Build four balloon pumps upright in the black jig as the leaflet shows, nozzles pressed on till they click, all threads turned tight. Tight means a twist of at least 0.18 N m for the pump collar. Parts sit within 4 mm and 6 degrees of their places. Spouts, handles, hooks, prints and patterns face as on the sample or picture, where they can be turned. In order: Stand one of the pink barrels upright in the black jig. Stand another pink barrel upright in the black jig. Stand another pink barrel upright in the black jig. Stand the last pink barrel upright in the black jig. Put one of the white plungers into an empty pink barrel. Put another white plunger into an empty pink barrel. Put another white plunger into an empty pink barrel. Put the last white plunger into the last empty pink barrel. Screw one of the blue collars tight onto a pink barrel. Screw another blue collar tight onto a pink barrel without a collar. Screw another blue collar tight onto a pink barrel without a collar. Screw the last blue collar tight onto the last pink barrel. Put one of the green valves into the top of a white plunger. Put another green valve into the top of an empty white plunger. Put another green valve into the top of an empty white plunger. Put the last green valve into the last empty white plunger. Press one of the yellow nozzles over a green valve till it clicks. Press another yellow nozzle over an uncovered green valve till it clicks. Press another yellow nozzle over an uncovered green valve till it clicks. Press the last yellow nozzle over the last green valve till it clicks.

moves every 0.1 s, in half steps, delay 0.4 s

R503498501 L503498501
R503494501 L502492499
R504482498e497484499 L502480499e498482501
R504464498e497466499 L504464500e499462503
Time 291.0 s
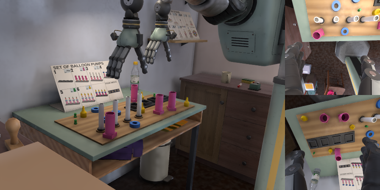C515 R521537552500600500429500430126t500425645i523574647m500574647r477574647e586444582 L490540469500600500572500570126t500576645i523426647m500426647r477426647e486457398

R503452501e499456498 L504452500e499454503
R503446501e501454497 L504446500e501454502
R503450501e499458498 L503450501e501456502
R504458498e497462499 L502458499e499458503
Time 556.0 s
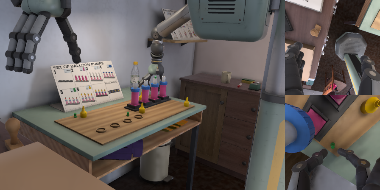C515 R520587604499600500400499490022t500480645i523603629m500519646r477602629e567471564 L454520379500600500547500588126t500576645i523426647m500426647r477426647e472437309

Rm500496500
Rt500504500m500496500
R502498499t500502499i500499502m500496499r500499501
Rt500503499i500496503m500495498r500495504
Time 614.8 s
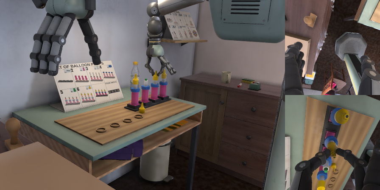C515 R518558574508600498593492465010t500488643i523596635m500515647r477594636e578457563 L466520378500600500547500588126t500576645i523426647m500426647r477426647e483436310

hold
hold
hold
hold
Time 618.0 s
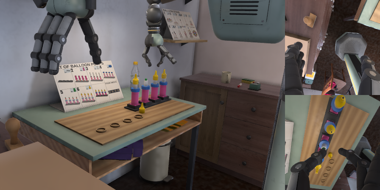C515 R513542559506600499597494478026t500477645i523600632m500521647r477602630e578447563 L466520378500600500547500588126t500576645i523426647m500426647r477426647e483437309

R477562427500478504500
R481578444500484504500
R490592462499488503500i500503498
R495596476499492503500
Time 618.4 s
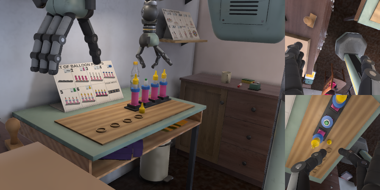C515 R507544541503600500600497496026t500477645i523600632m500521647r477602629e572447561 L466520378500600500547500588126t500576645i523426647m500426647r477426647e483437309

R498586487i500504497
R501572493i500502498
R503552496501500502500
R502530499
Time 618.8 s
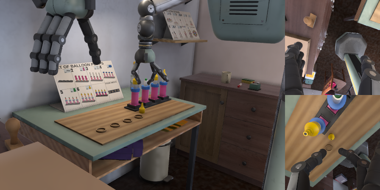C515 R503563530501600500600499508026t500477645i523600631m500521647r477602629e562455559 L466520378500600500547500588126t500576645i523426647m500426647r477426647e483437309

R503512501i500502498
R503502501i500503497
hold
hold
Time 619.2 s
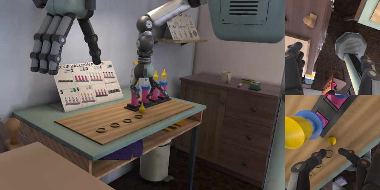C515 R503577528500600500600500509026t500477645i523601631m500521647r477602629e558464557 L466520378500600500547500588126t500576645i523426647m500426647r477426647e483437309

R501512502
R501524502t500502500i500502498m500498500
R501534502t500505500m500494500
R501538502t500505500e487520491
R503532501t500505500m500494500e490512494
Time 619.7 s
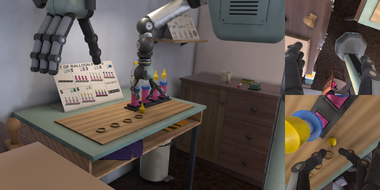C515 R503578529500600500600500509026t500477645i523600631m500521647r477602629e558465557 L466520378500600500547500588126t500576645i523426647m500426647r477426647e483437309

R500520500t500505500m500494500
R502510499t500505500m500494500
Rt500505500
Rt500503498m500494497r500499501
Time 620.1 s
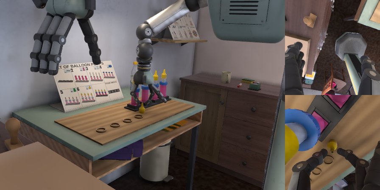C515 R503585529500600500600500509019t500481645i523600632m500517647r477602629e556469556 L466520378500600500547500588126t500576645i523426647m500426647r477426647e483436309

Rt500505498i500500499m500492496r500498502
Rt500507497i500499501m500489495r500497503
Ri500499501m500490497r500496504
Rr500494505
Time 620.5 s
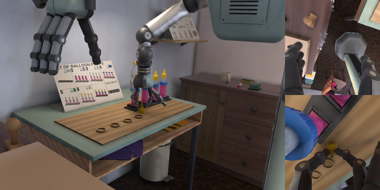C515 R502588529500600500600500509011t500484645i523600632m500513647r477602629e555470555 L466520378500600500547500588126t500576645i523426647m500426647r477426647e483436309

hold
R503498501i500499500r500498502
R503488501r500498502
R503470501
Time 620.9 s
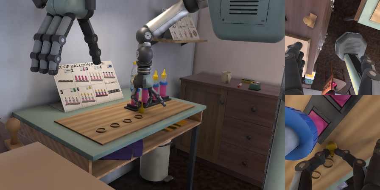C515 R502588529500600500600500509009t500485645i523597634m500511647r477599632e555470555 L466520378500600500547500588126t500576645i523426647m500426647r477426647e483436309

R501446502i500496503r500500499
R501428502
R502414504498502501500
R502406508498504501500
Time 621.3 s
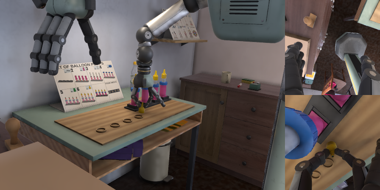C515 R503587529500600500600500509008t500485645i523596634m500511647r477596635e555470556 L466520378500600500547500588126t500576645i523426647m500426647r477426647e483436309

R503404514499506498500
R503408521499508498500e521450505
R504412531499514498500
R508420543501520497500
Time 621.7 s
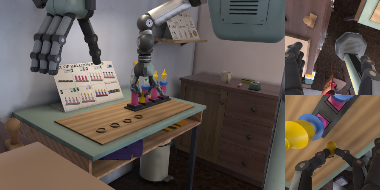C515 R502572530499600500600501509008t500485645i523593637m500511647r477592638e559462558 L466520378500600500547500588126t500576645i523426647m500426647r477426647e483437309

R510442560500526496500e524464504
R512464574498530496500e521468501
R510488580498534496500e517486503
R510508575501532497500
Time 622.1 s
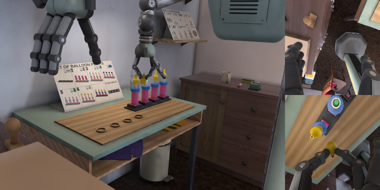C515 R503552534500600499600500501008t500485645i523592637m500511647r477592638e566451560 L466520378500600500547500588126t500576645i523426647m500426647r477426647e483436309

R510526555501524497500
R508534534501514497500
R505530515502506499500
R502520504t500507498i500499500m500489495
